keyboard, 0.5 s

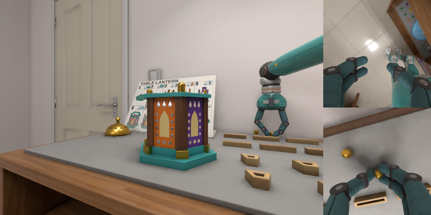R 416 95 539, 1 100 0, 81 -1 -59, 6, tips 0 -13 145, 12 11 146, -12 10 146. L -389 -111 -17, 0 100 0, 91 0 42, 35, tips 0 27 145, 12 -25 146, -12 -25 146. Base. Head -25 0. Camera 124, 0 0 100, 100 0 0

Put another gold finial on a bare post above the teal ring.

R> a22 r36 s15 x6 thumb 0 1 -1
